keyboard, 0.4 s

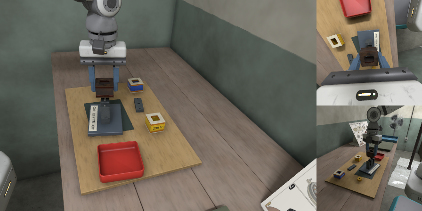R -114 332 567, 0 100 0, -98 0 -18, 48. Camera 1305, 6 56 83, 99 -10 0

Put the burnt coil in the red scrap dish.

> d27 f4 s67 e2 x7
